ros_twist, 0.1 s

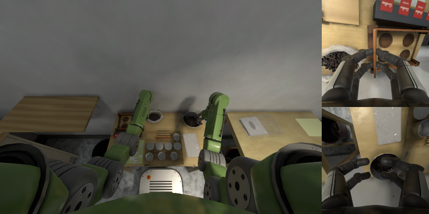R 457 -306 159, 0 0 -100, 8 100 0, 22, tips 18 -19 131, 18 19 131, -18 19 131, -18 -19 131. L 535 151 88, -7 24 -97, -6 97 25, 0, tips 19 6 144, 18 -9 145, -18 -8 146, -18 7 145. Base. Head 0 55. Camera 106 -1 855, 57 0 -82, 0 -100 0

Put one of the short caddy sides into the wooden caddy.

right_twist: {linear: {x: 0.000, y: 0.000, z: 0.000}, angular: {x: 0.00, y: 0.00, z: 0.00}}
right_gripper: {position: 0.023}
right_thumb: {thumb_x: 0.000, thumb_y: 0.000, thumb_z: 0.000}
right_index: {index_x: 0.000, index_y: 0.000, index_z: 0.000}
right_middle: {middle_x: 0.000, middle_y: 0.000, middle_z: 0.000}
right_ring: {ring_x: 0.000, ring_y: 0.000, ring_z: 0.000}
left_twist: {linear: {x: 0.007, y: -0.009, z: -0.001}, angular: {x: 0.01, y: 0.01, z: -0.13}}
left_gripper: {position: 0.000}
left_thumb: {thumb_x: 0.000, thumb_y: 0.000, thumb_z: 0.000}
left_index: {index_x: 0.000, index_y: 0.000, index_z: 0.000}
left_middle: {middle_x: 0.000, middle_y: 0.000, middle_z: 0.000}
left_ring: {ring_x: 0.000, ring_y: 0.000, ring_z: 0.000}
cmd_vel: {linear: {x: 0.000, y: 0.000}, angular: {z: 0.00}}
head: {pan: 0.00, tilt: 0.00}
